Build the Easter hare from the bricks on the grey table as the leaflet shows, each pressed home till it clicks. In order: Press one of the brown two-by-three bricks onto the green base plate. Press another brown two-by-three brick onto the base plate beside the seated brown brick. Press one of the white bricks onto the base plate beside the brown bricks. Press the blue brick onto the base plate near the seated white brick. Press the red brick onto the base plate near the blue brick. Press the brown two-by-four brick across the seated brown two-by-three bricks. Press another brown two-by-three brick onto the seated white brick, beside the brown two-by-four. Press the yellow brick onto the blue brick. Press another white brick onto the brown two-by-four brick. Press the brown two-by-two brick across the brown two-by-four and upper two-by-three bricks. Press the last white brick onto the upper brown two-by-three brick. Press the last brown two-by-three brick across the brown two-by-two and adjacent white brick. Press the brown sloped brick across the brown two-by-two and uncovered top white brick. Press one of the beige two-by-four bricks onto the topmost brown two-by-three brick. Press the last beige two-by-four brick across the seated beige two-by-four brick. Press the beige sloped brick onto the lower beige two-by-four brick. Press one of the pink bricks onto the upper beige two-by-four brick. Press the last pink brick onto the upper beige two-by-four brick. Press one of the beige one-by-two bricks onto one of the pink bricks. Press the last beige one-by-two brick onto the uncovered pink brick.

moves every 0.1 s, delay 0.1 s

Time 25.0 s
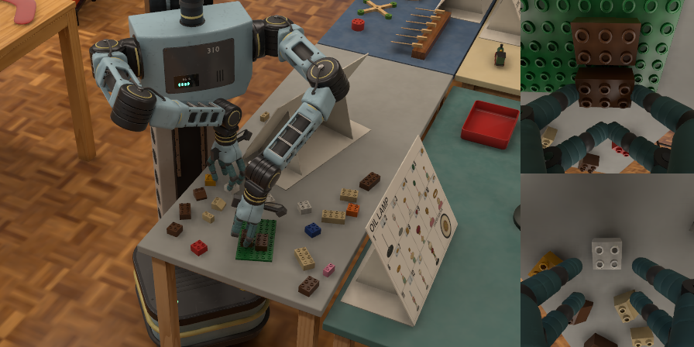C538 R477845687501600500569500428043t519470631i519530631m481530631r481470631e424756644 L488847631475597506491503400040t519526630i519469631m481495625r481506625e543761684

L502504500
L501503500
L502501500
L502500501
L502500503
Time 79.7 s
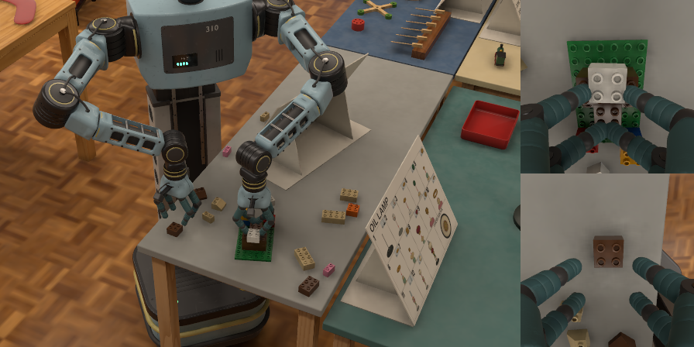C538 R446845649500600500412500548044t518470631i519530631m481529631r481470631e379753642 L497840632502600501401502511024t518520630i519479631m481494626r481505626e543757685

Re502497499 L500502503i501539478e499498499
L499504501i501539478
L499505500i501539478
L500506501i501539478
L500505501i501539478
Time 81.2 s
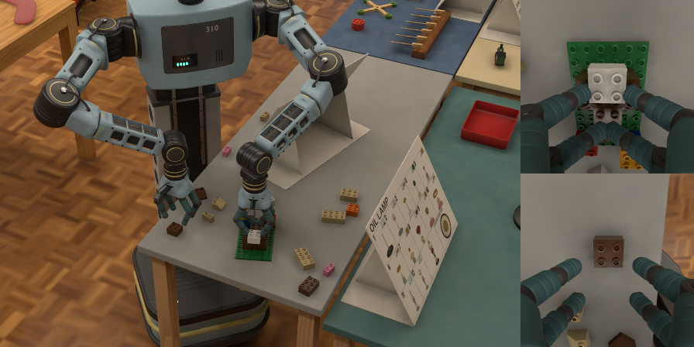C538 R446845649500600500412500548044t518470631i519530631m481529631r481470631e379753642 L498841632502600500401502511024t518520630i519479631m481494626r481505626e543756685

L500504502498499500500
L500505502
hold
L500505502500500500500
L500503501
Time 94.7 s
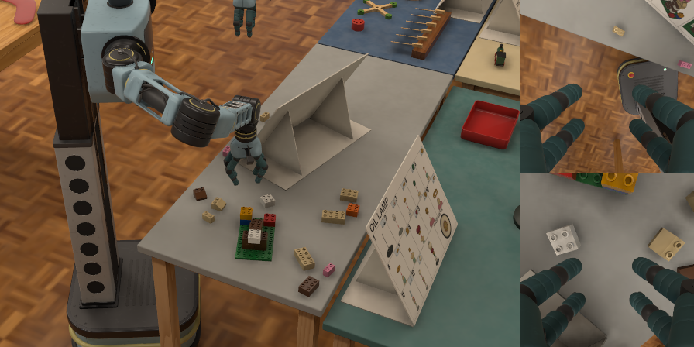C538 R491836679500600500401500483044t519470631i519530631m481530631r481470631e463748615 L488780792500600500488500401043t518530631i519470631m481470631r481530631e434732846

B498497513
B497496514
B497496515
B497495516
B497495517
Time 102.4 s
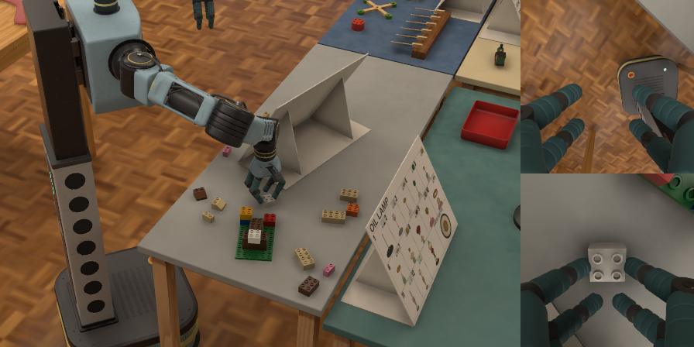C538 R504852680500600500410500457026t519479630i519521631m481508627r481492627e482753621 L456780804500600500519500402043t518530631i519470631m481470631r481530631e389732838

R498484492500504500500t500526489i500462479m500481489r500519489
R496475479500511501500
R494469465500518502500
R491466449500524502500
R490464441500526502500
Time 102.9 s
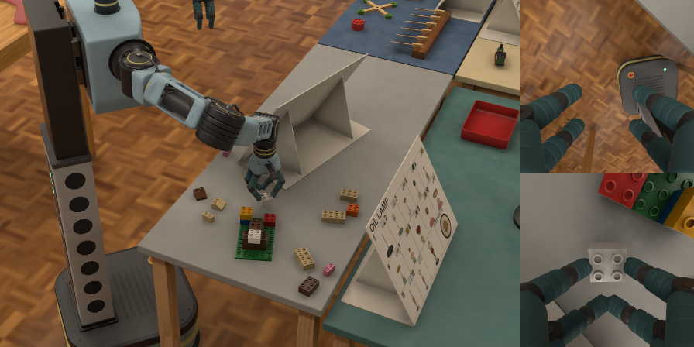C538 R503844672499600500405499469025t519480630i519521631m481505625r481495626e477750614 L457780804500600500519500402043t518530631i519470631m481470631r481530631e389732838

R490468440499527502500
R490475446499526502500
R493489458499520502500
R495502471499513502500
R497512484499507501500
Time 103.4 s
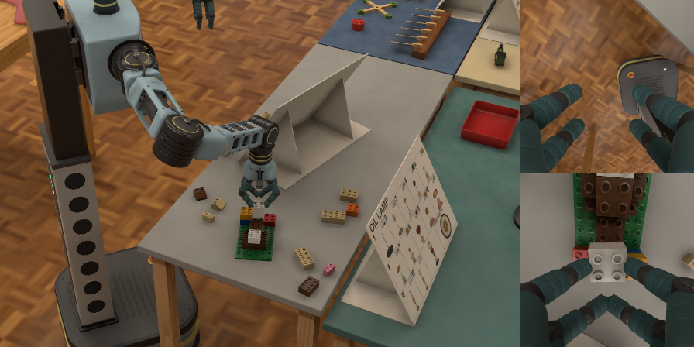C538 R499834651497600501400497503025t519480630i519521631m481505626r481495626e454749598 L456780804500600500519500402043t518530631i519470631m481470631r481530631e389732838

R498515492
R498512497
hold
hold
hold
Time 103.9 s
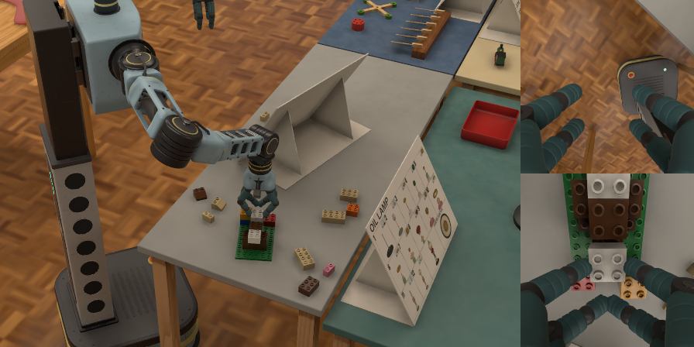C538 R499839648497600501400497508025t519480630i519521631m481505626r481495626e453749598 L457780804500600500519501402043t518530631i519470631m481470631r481530631e389732838

hold
R499502499499501499500
R498505498499501498500
R497505497
R497503496
R499500497
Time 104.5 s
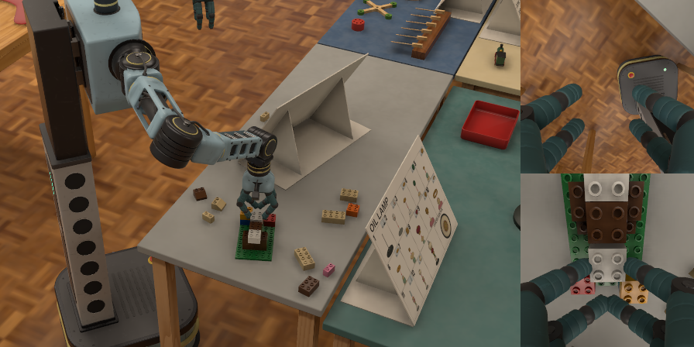C538 R499840647498600500400498508025t519480630i519521631m481505626r481495626e453749598 L457780804500600500519500402043t518530631i519470631m481470631r481530631e389732838

R501500498
R501500500
R500500502
R499503502
R499507500
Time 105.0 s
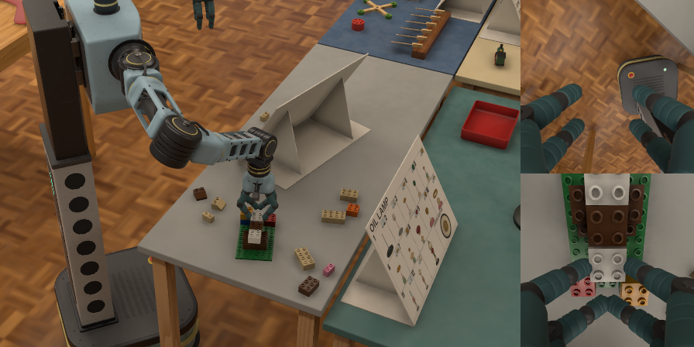C538 R499840647498600500400498508025t519480630i519521631m481505626r481495626e453749598 L457780804500600501519501402043t518530631i519470631m481470631r481530631e389732838

R499510499
R499512499
hold
hold
R499505499
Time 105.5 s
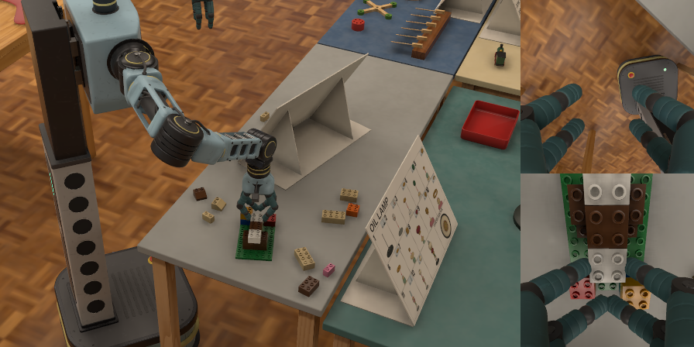C538 R499841647499600499400499508025t519480630i519521631m481505626r481495626e455749598 L456780804500600500519500402043t518530631i519470631m481470631r481530631e389732838

R499501499
R498500499
hold
hold
hold
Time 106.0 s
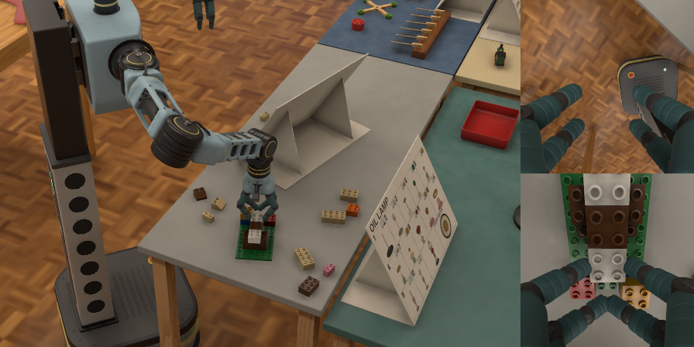C538 R499841647498600499400498508025t519480630i519521631m481505626r481495626e454749598 L457780804500600500519500402043t518530631i519470631m481470631r481530631e389732838

R499500500t500513496i500479492m500490495r500510495
R499499500t500501500i500501500m500499500r500499500
Rt500498500i500502500m500502500r500498500
R499497500t500499500i500500499m500501500r500500499
R499490500t500498500i500501500m500502500r500499500
R499483499t500496500i500503500m500504500r500497500
R502480493500502500500t500491500i500509500m500516503r500484503
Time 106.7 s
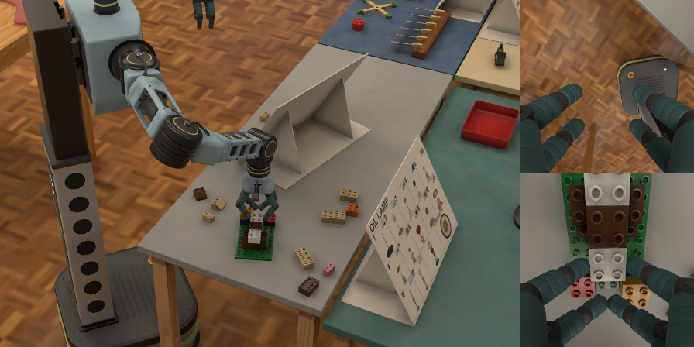C538 R499840647498600500400498508030t519478630i519524631m481508626r481493626e453749598 L457780804500600500519501402043t518530631i519470631m481470631r481530631e389732838

R507482485500504500500t500494500i500506500m500518504r500481504
R516490472500507500500m500516504r500483504
R525498460500511500500m500510502
R532506447500514500500m500506501r500494501
R537511439499516499500
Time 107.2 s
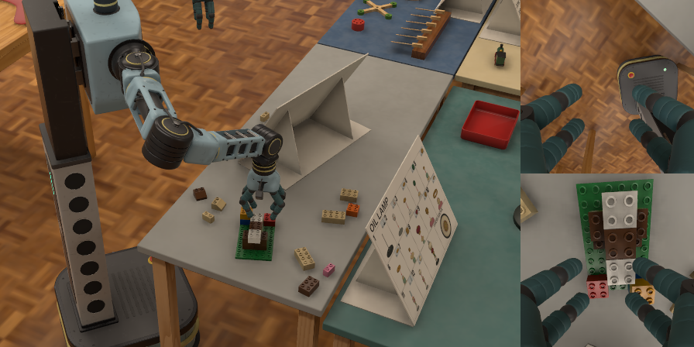C538 R503834639498600500401498515043t519471630i519530631m481526630r481473630e449749596 L456780804500600500519500402043t518530631i519470631m481470631r481530631e389732838

R540514434499517499500
R540515433499518499500
R540515434499518499500
R538514436499518498500
R533512444499517498500
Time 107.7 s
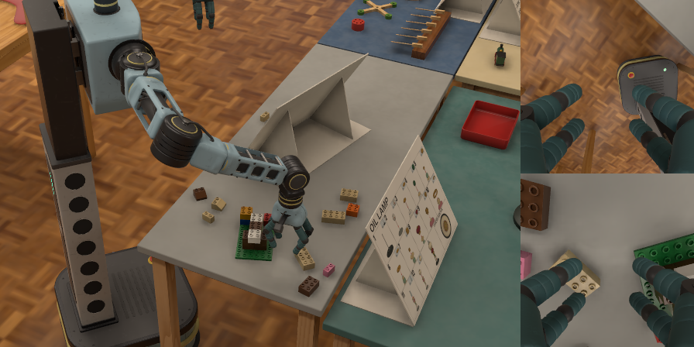C538 R519840613498600501408498539044t519471630i519530631m481529631r481471631e455749598 L457780804500600501519501402043t518530631i519470631m481470631r481530631e389732838

R528510453499516498500
R521507465499513498500
R515505476498510498500
R508502486
R503501494499503499500
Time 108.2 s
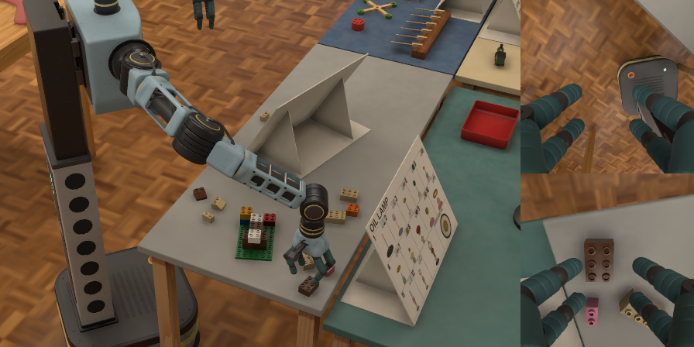C538 R531844594499600501418499557044t519471630i519530631m481529631r481471631e465751605 L457780803500600501519501402043t518530631i519470631m481470631r481530631e389732838

hold
hold
hold
R497507500499499500500
R495514499
R495518499500499500500
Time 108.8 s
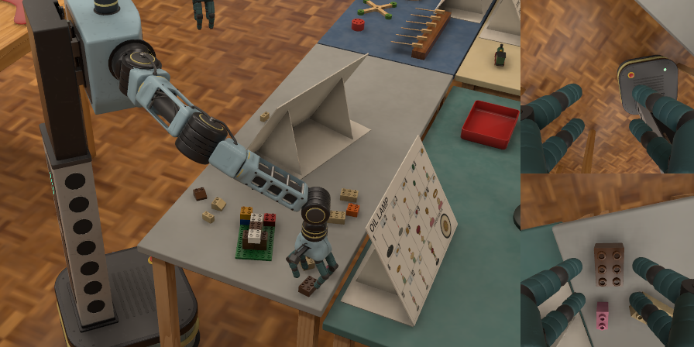C538 R532845593500600500419500559044t519471630i519530631m481529631r481471631e467752606 L457780804500600501519501402043t518530631i519470631m481470631r481530631e389732838

R496517499t500505500i500494500m500495500r500505500
R498512500t500511500i500488500m500489500r500511500
R499507501t500511500i500488500m500488500r500511500
Rt500510500i500489500m500489500r500511500
Rt500504498i500490496m500491497r500509497
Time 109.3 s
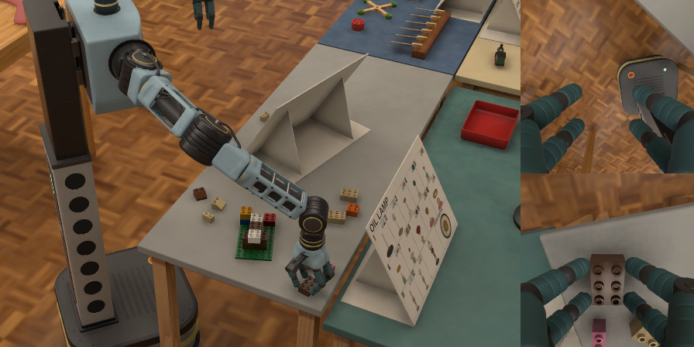C538 R531852592500600500419500559028t519478631i519523631m481522631r481478631e469754607 L457780804500600501519501402043t518530631i519470631m481470631r481530631e389732838

Rt500514494i500476489m500477490r500523490
R499500501t500523489i500464480m500465481r500535481
R497493503500499500500m500465481r500535481
R494486508500497500500m500466481
R486478519500493500500
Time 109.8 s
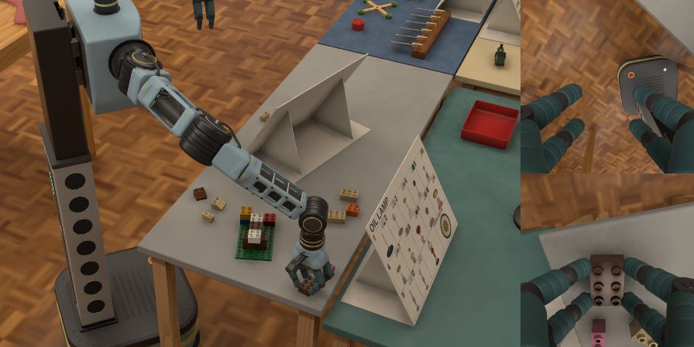C538 R531851592500600500419500558025t519480630i519521631m481520631r481479631e468754607 L457780804500600501519501402043t518530631i519470631m481470631r481530631e389732838

R477474532500488500500
R467472546500484500500
R460472557500482501500
R456472563500481501500
R454472566501480501500
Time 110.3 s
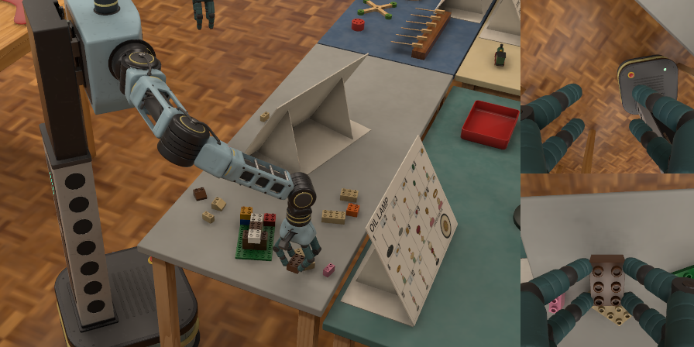C538 R521842606500600500410500544025t519480630i519521631m481520631r481479631e455749599 L457780803500600501519501402043t518530631i519470631m481470631r481530631e389732838

R455474565501480501500
R457477562501480502500e482498495
R462483554501482502500e490501498
R468490544501484502500
R478500530
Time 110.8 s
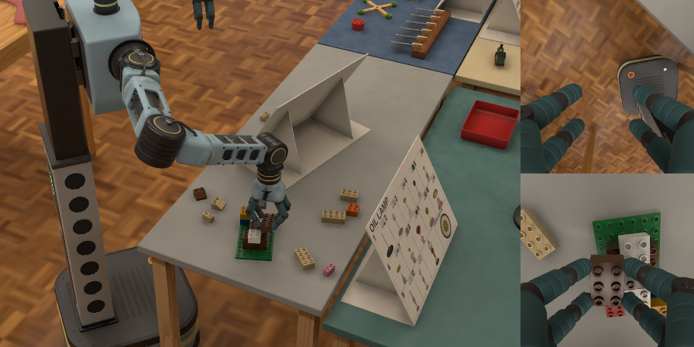C538 R504832632499600499402500518025t519480630i519521631m481520631r481479631e445747595 L457780804500600500519501402043t518530631i519470631m481470631r481530631e389732838

R486508518501494501500
R493509508
hold
hold
hold
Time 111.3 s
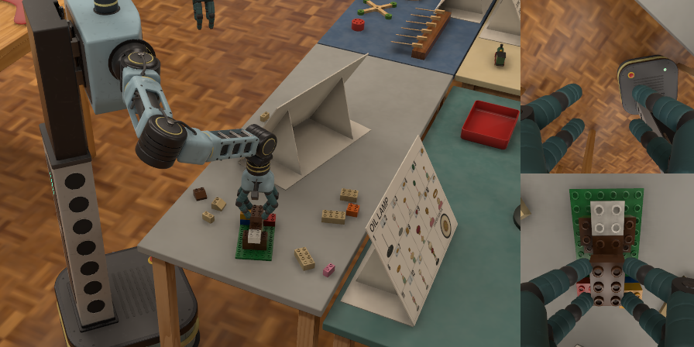C538 R498834640498600500400498509025t519480630i519521631m481520631r481479631e446747595 L457780804500600500519501402043t518530631i519470631m481470631r481530631e389732838

hold
R498501499501499500500
R498503498
R499503499
R500502501
R499501502
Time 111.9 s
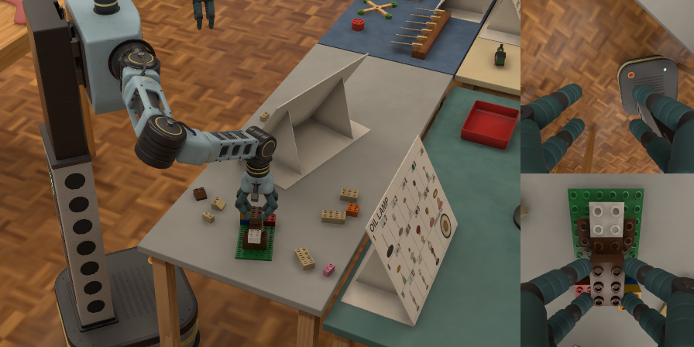C538 R498835639498600501400498508025t519480630i519521631m481520631r481479631e445747595 L457780804500600500519501402043t518530631i519470631m481470631r481530631e389732838

R497500502
R497499499
R498500497
R500504498
R500508500
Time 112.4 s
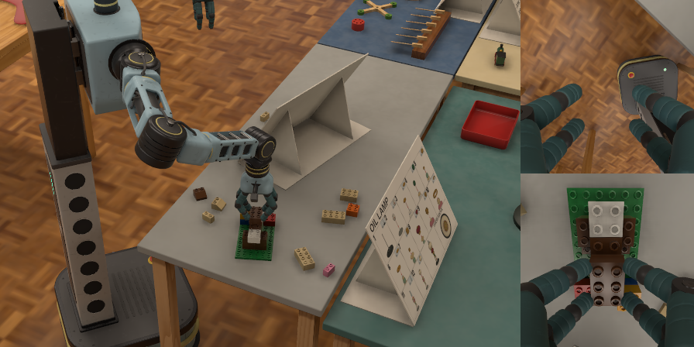C538 R498835640498600501400498508025t519480630i519521631m481520631r481479631e445747595 L457780804500600500519501402043t518530631i519470631m481470631r481530631e389732838

R500512501
R500515501
R500516501500499500500
hold
R502501499500500500500
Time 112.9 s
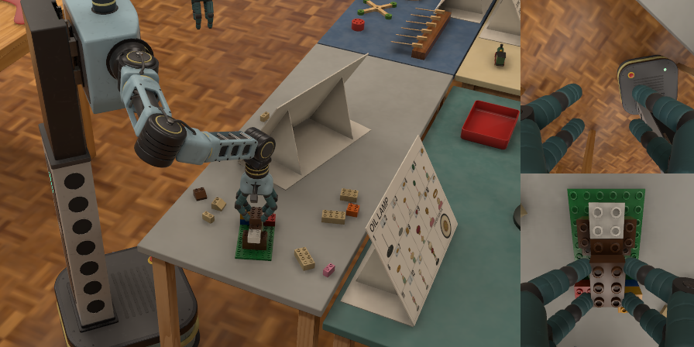C538 R498835639499600500400499507025t519480629i519521630m481520630r481480630e446747595 L456780804500600500519500402043t518530631i519470631m481470631r481530631e389732838

hold
hold
hold
hold
hold
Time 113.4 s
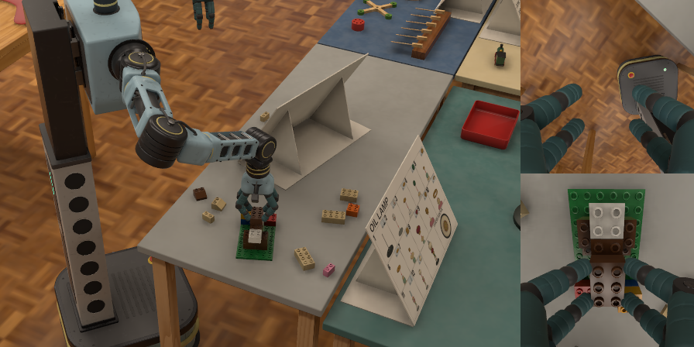C538 R498835639499600500400499507025t519480629i519521630m481520630r481479630e446747595 L457780804500600500519500402043t518530631i519470631m481470631r481530631e389732838

R499501499
R499500499
R499499499
hold
R499498499
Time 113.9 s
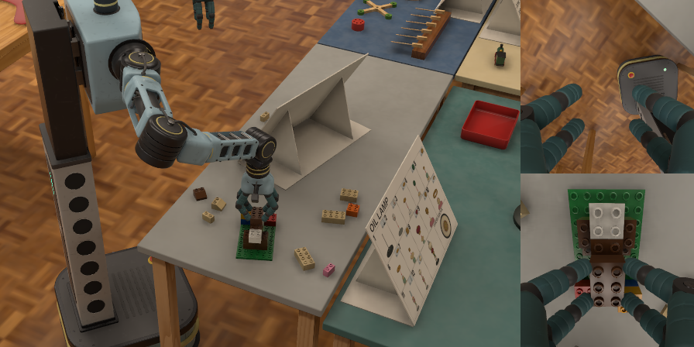C538 R498835639499600500400499507025t519480629i519521630m481520630r481479630e446747595 L457780804500600500519500402043t518530631i519470631m481470631r481530631e389732838

R499496500
R499495500
R499495501500500501500
hold
R500498501
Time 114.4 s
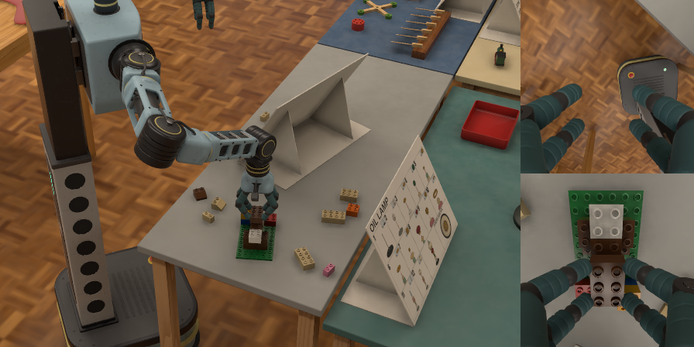C538 R498834639498600500400498507025t519480629i519521630m481520630r481479630e445747595 L457780804500600500519501402043t518530631i519470631m481470631r481530631e389732838

hold
hold
hold
R499503500499499499500
R499505500
R500505501
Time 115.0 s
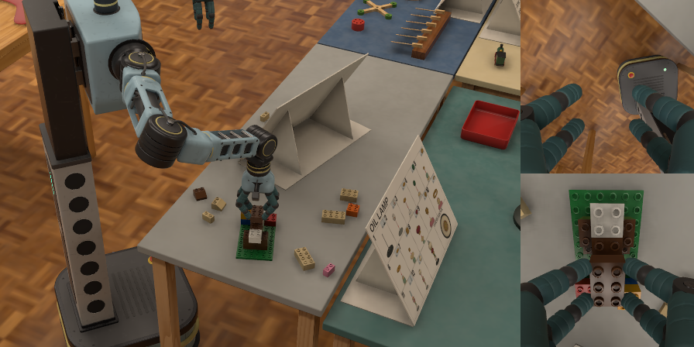C538 R498834639498600500400498507025t519480629i519521630m481520630r481479630e446747595 L457780804500600501519501402043t518530631i519470631m481470631r481530631e389732838

R501503502
R499501503
R497500502
R497500499
R498500497
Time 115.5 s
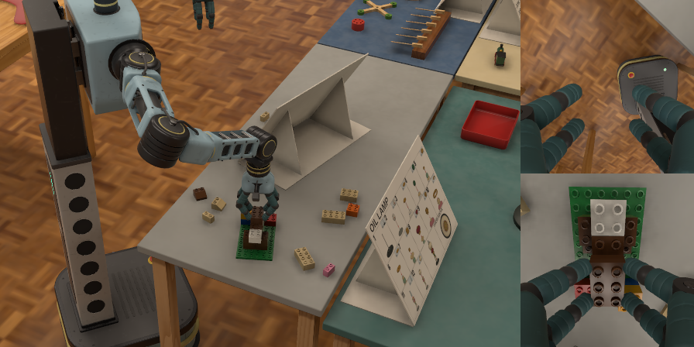C538 R499835640499600500400499507025t519480629i519521630m481520630r481479630e447747595 L457780804500600500519501402043t518530631i519470631m481470631r481530631e389732838

R499504498
R499508500
R499512501
R499515501
R500514500
